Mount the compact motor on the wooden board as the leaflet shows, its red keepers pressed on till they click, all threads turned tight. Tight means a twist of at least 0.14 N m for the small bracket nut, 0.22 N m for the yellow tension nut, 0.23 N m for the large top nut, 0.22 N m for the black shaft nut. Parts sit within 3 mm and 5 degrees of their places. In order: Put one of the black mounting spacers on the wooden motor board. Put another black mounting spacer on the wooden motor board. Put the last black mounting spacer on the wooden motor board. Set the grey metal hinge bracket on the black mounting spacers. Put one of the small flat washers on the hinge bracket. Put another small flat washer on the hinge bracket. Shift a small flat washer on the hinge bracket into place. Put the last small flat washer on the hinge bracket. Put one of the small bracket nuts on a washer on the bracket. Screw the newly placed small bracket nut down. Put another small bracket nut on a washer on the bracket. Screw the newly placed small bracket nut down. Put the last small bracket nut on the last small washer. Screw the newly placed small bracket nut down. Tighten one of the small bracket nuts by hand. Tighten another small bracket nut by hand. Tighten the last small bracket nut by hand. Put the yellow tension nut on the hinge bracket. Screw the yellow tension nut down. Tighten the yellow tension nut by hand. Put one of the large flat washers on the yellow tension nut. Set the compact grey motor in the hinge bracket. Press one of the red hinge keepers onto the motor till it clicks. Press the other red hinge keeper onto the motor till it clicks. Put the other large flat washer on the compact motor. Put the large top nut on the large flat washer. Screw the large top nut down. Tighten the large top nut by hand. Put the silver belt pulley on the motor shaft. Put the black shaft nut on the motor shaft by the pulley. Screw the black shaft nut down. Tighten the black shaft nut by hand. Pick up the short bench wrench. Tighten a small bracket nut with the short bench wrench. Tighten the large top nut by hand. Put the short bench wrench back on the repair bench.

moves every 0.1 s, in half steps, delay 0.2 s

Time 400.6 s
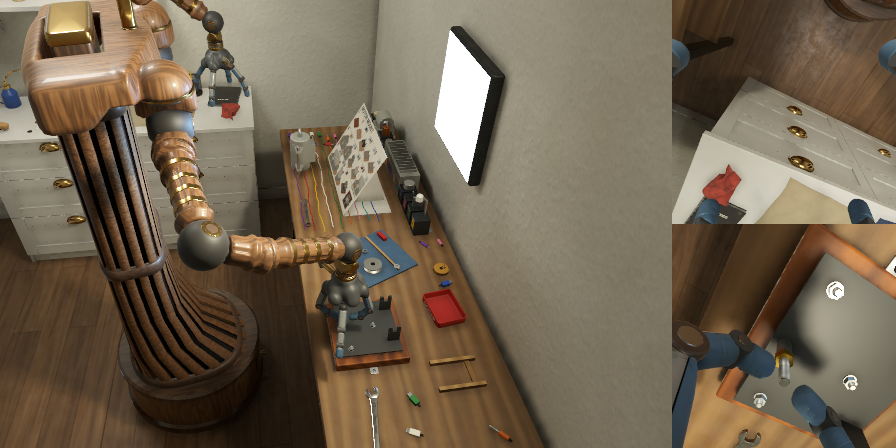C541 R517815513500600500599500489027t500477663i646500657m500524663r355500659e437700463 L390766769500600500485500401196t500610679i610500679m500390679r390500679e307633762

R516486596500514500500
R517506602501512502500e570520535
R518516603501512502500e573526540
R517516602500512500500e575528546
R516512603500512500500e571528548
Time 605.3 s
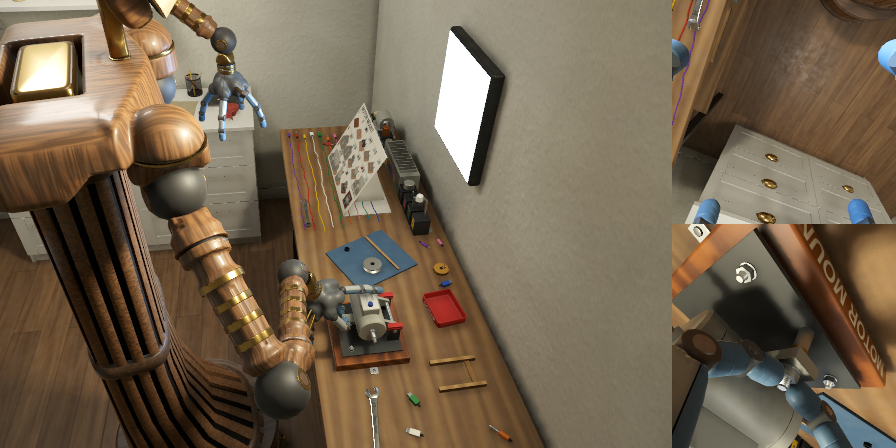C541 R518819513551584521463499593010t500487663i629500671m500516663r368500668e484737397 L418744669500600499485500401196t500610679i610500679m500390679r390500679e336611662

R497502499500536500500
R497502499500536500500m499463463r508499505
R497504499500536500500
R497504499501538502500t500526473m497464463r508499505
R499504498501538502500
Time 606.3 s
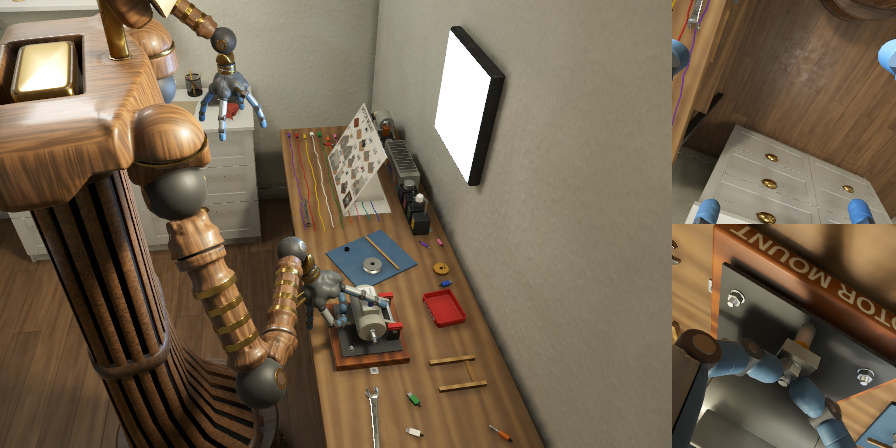C541 R518819513554583486525501597010t500485665i629500671m506515662r369502669e468763419 L419744669500600499485499401196t500610679i610500679m500390679r390500679e336611662

R492508498504524502500
Rt501527470m491466468r505500503
Rt500526473m495464464
hold
Rt500520480m496471474
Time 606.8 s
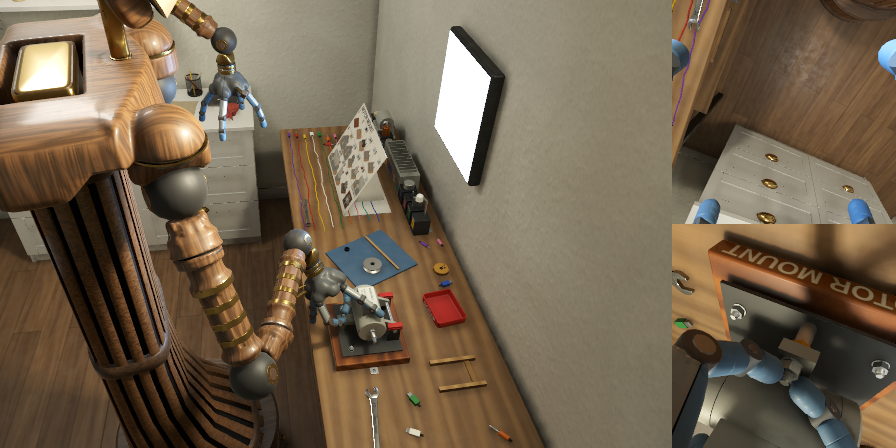C541 R519819513550583478541500591010t500485665i629500671m505515662r377500674e464768426 L419744669500600499485500401196t500610679i610500679m500390679r390500679e336611662

Rt500508494m498489493r501500500
Rt500499500m500500501r499500500
Rt500499500m500501500r499500500
R495506499t500498500m501502500
R499504498t500498500m502502499r504500502
Rt500493499i503500498m500505499r503500501
Rt500493498i508500494m497506500r490500493
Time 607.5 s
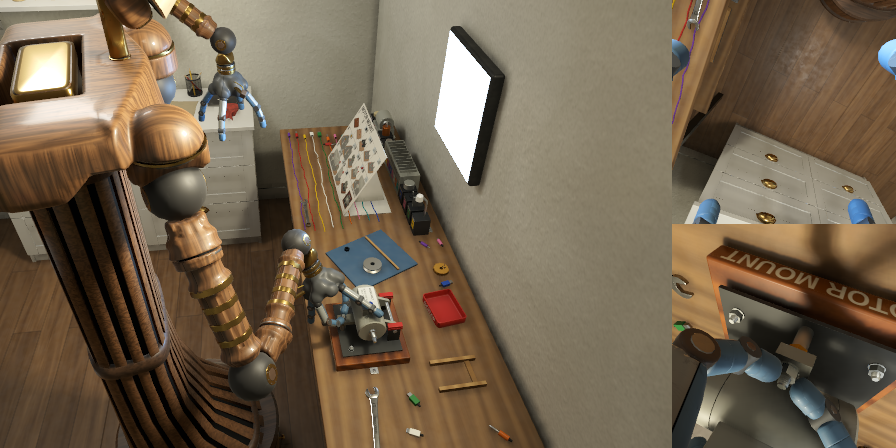C541 R517819513550584478541500591015t500483665i629500671m505517662r372500672e464768426 L418744669500600499485500401196t500610679i610500679m500390679r390500679e335611662

Rt500496498i507500495m496504501
Rt500500499m497501501r482500486
Ri511500491m497500501r492500493
R501498497500500500500m497500501r495500495
Ri508500493m497501501r495500496
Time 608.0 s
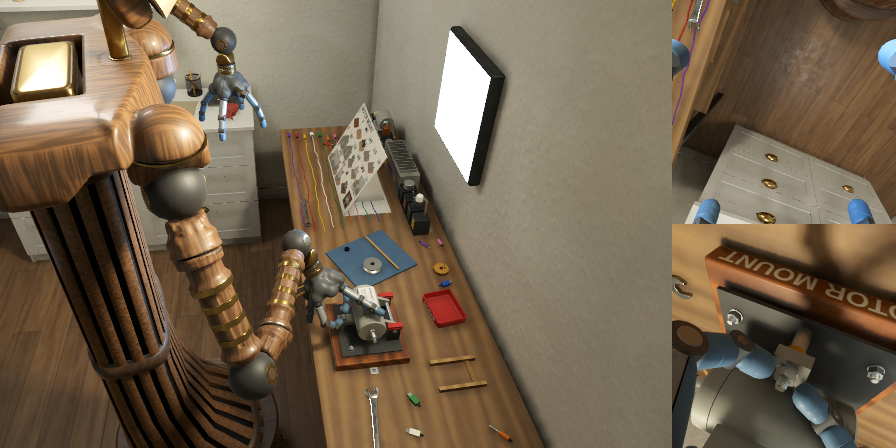C541 R517820513550584478541500591025t500477663i636500666m502522662r359500662e464768426 L418744669500600499485499401196t500610679i610500679m500390679r390500679e335611662

R501500497m497501501r495500496
Rm496502501
Ri504500497r496500496
Rm496502502e519492500
R501500497i502500498e544480495
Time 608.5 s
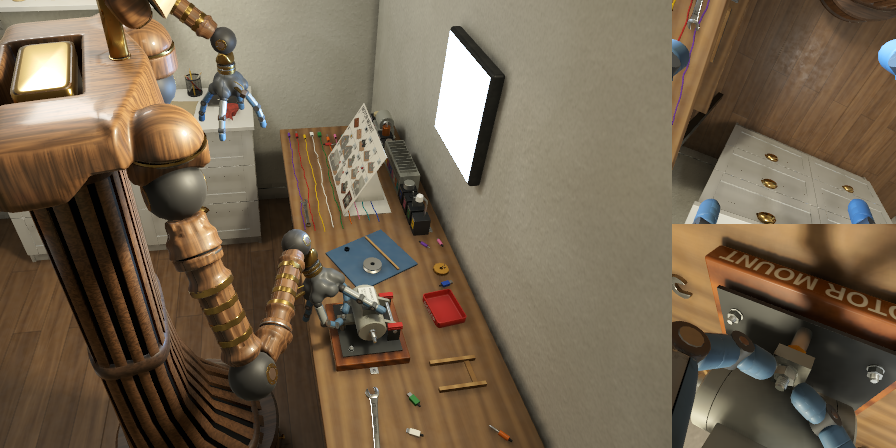C541 R517820513550584478540500591024t500478663i643500660m501521662r356500659e464768426 L418744669500600499485499401196t500610679i610500679m500390679r390500679e336611662

Rr499500499e557472494
Re559468497
Rm497503501e560468499
Re559466501
Re559464504
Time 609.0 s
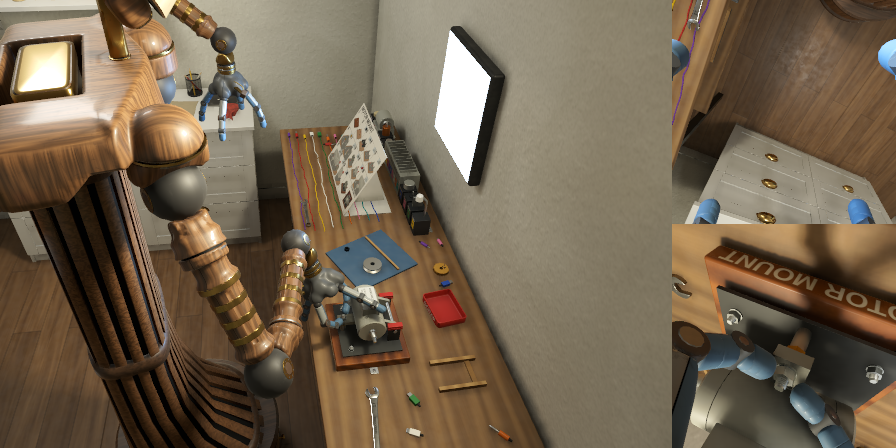C541 R517820513550584478540500592024t500478663i646500657m500521663r354500657e478760424 L419744669500600500485500401196t500610679i610500679m500390679r390500679e336611662

Re560462506
Re559462509
Re557460510
Re557458512
Re557456517
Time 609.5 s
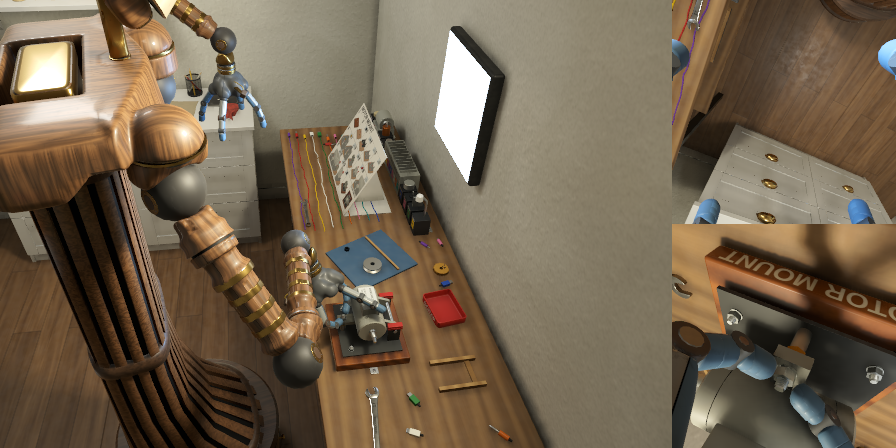C541 R517820513550583478540500592024t500478663i646500657m500522663r354500657e491752425 L418744669500600499485500401196t500610679i610500679m500390679r390500679e336611662

Rm497503501e555456518
Re553454522
Rm497504502e552452524
Re552452527
Re548452529
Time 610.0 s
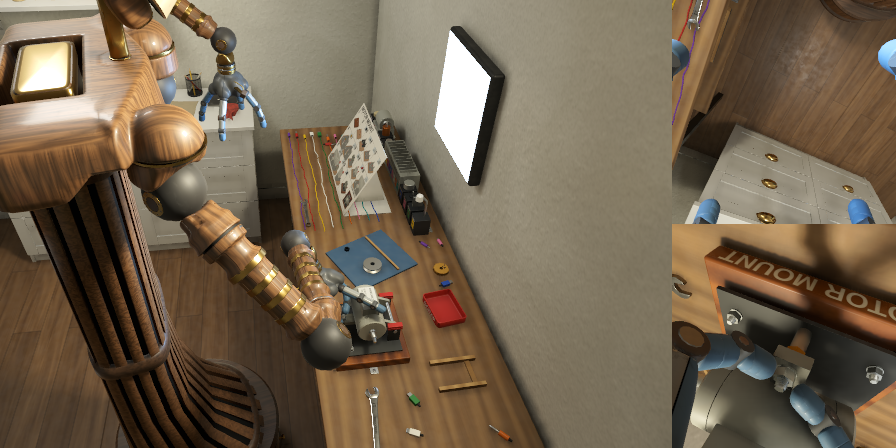C541 R517820513550583478540500592024t500478663i646500657m500522663r354500657e509738431 L418744669500600500485500401196t500610679i610500679m500390679r390500679e336611662

Re547450532
Re545448536
Re544448539
Re541448541
Re539448544
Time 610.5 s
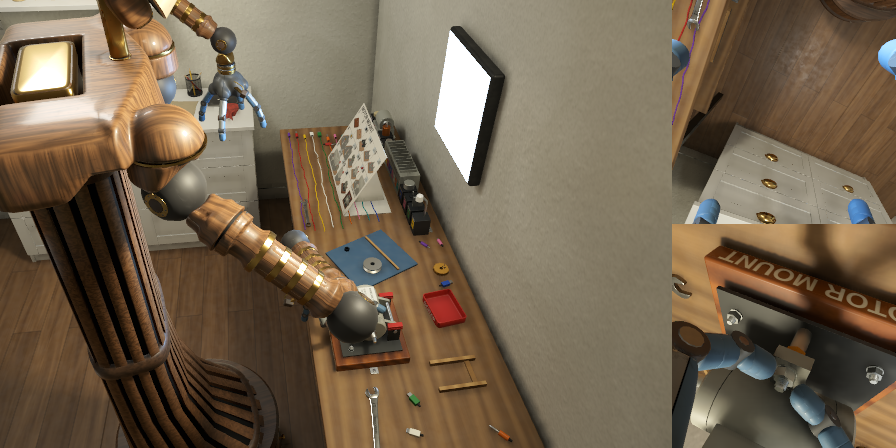C541 R517820513550583478540500592025t500478663i646500657m500522663r354500657e521724439 L418744669500600500485500401196t500610679i610500679m500390679r390500679e335611662

Re536446548
R501498497e533448548
R502488499m498503502e524456532
R502472499e514468512
R501448497
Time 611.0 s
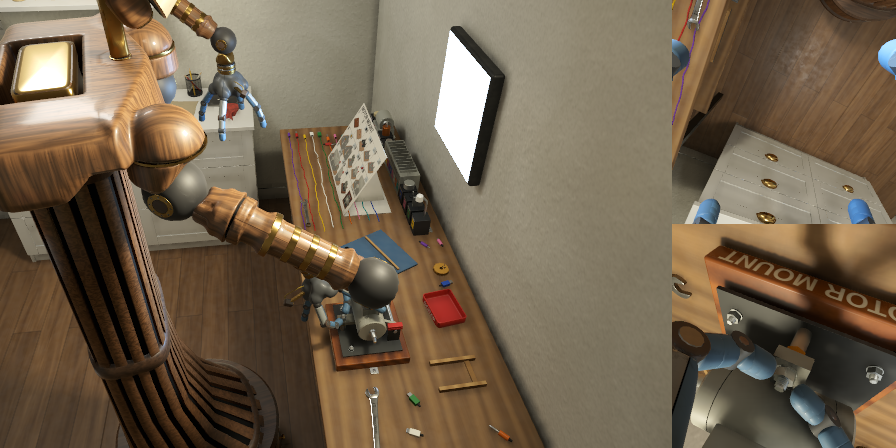C541 R517820513550583478540500592025t500478663i646500657m499522663r354500657e530711450 L418744669500600500485500401196t500610679i610500679m500390679r390500679e335611662

R501428495m499502501
R502414503m501499499
R505406516m502498498e516450504
R509426527503506501500
R513460537509516504500
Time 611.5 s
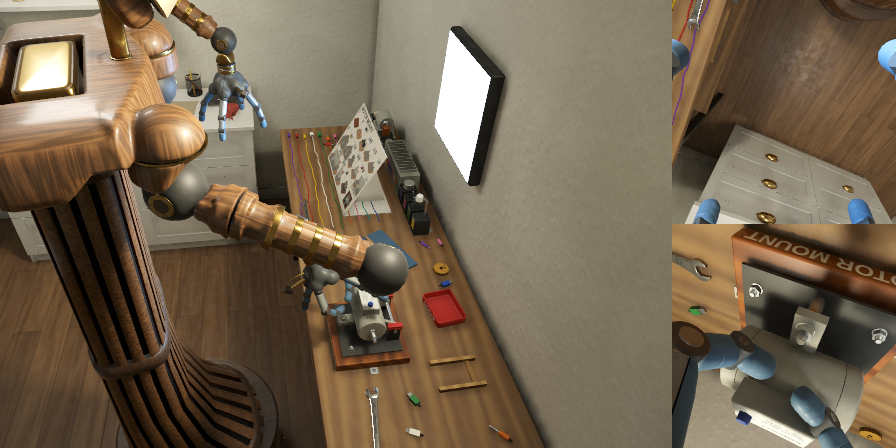C541 R518805513550584478541500591027t500478663i646500657m498525664r354500657e532703448 L419744669500600500485500401196t500610679i610500679m500390679r390500679e335611661

R517488543516522507500
R520502549520526506500
R522512552520528506500
R523518561520530506500e490538515
R524520567520530506500e491538524
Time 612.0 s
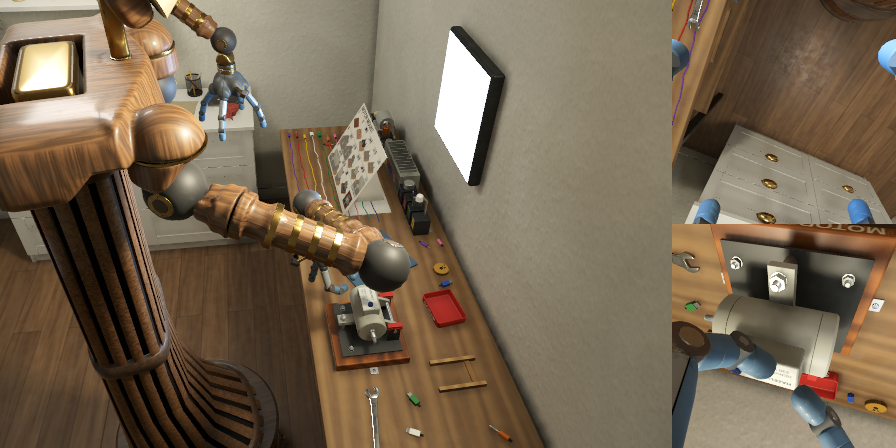C541 R522795525543588480554492584026t500478663i646500657m500523663r354500657e532703448 L419744669500600499485499401196t500610679i610500679m500390679r390500679e335611661

R524520567519528507500e489540525
R524520567520528509500e488540526
R524520567518530510500e488538531
R524520567517530508500e487538536
R524520567517530508500e486536539
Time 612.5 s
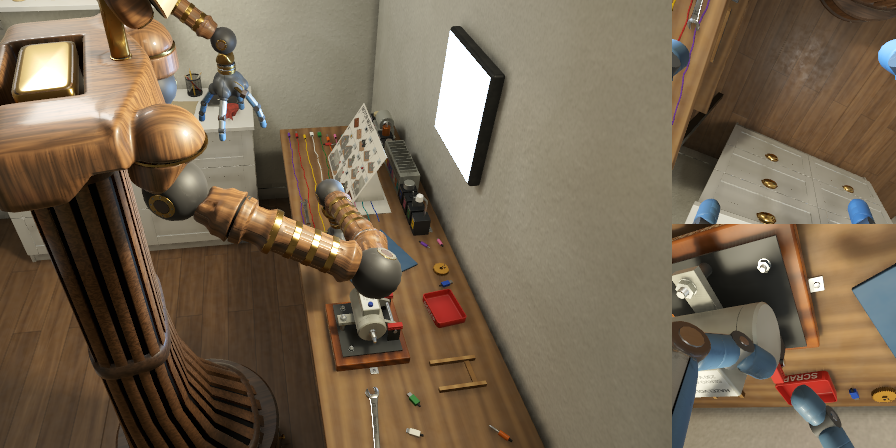C541 R529801545529595486579485560026t500478663i646500657m500523663r354500657e529716456 L418744670500600499485499401196t500610679i610500679m500390679r390500679e335611661

R526520566515530510500e485532542
R526520566515530510500e486530546
R524520567515530510500e483532550
R524522567513530511500e478540553
R524522567511532510500
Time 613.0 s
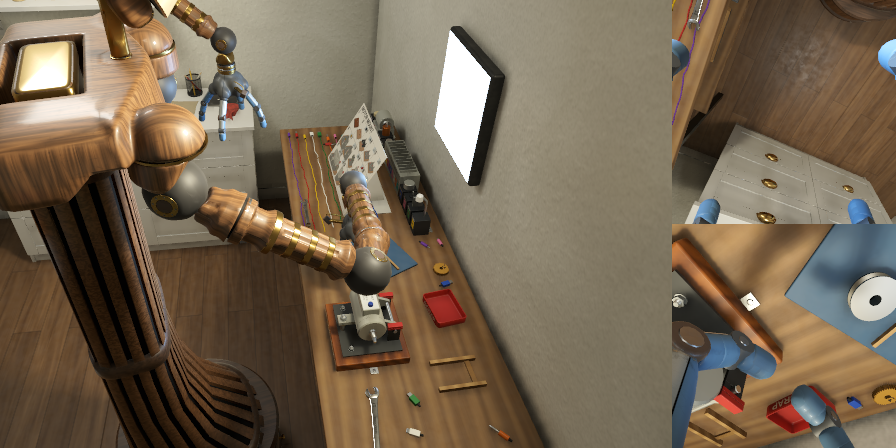C541 R535807563517598491593487535026t500478663i646500657m500523663r354500657e526723466 L418744669500600500485500401196t500610679i610500679m500390679r390500679e335611661

R524520567511532510500
R523518561511532510500
R519520551509530511500
R514534538507522508500
R509554527e483510538
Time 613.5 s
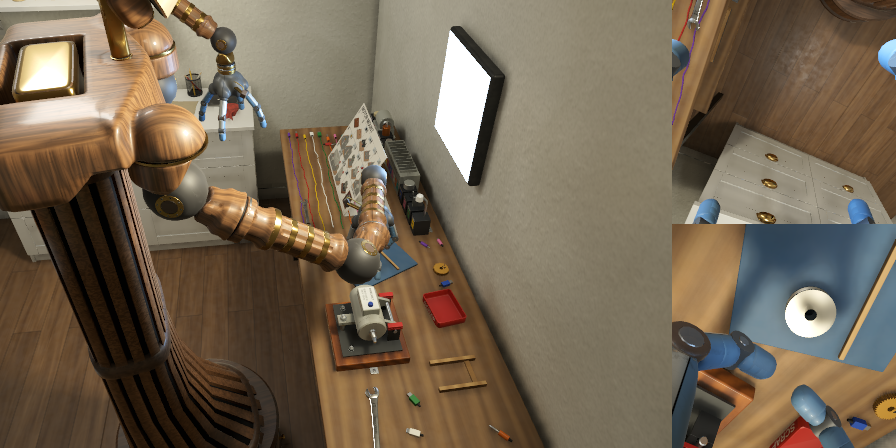C541 R542813581504600496600497503026t500478663i646500657m500523663r354500657e521730481 L418744669500600500485500401196t500610679i610500679m500390679r390500679e335611661

R507554515503500498500
R502542503
R499524498m500499500
hold
R498498497502500499500
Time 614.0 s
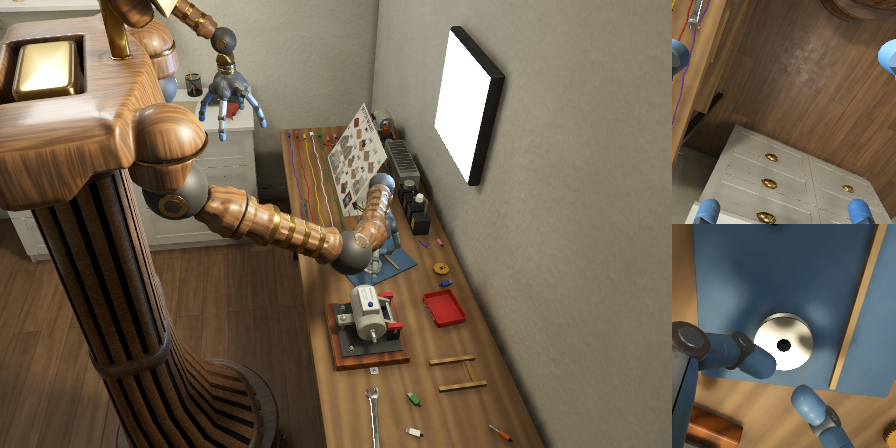C541 R544826589499600499600501493026t500478663i646500657m500523663r354500657e516734490 L419744669500600499485500401196t500610679i610500679m500390679r390500679e335610661

hold
R499498498
Rt500494505i497500503m500506505r503500503
Rt500472516i488500510m500528516r512500510
Rt500441520i475500517m500558520r525500517
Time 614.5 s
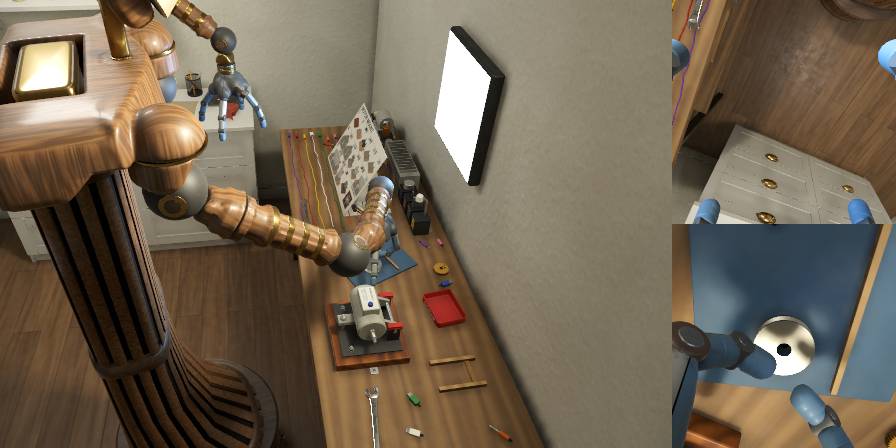C541 R544826589500600500600500494027t500476664i646500658m500523664r354500658e516734490 L418744669500600499485499401196t500610679i610500679m500390679r390500679e335611661

Rt500433511i469500518m500575511r531500518
Rt500445499i476500512m500559500r524500512
Rt500469495m500533494
hold
hold
